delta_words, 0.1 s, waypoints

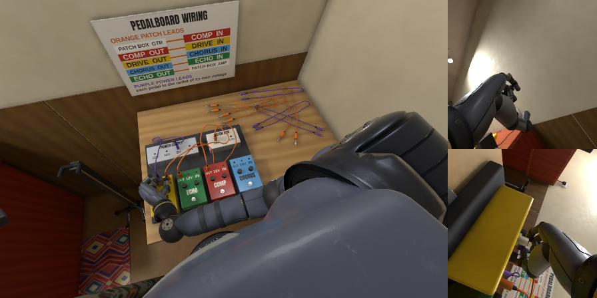R -232 664 263, 8 34 94, -100 -1 9, 0, tips 14 37 106, 18 56 109, 6 45 62, -10 43 55, -22 42 50. L -505 303 155, -50 51 71, 29 86 -41, 33, tips 16 -14 110, 15 -80 110, 6 -43 74, -10 -40 66, -21 -39 60. Base. Head -35 60. Camera 740, 0 87 49, 100 0 0

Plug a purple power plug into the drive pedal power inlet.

R right 3 down 13 near 4 tipright 1 open 1t506519487i505481485m500500500r500500501l500499501 L left 1 away 1 close 1t500500500i500500500m500500500r500500499l500500500 B500500500 E501500
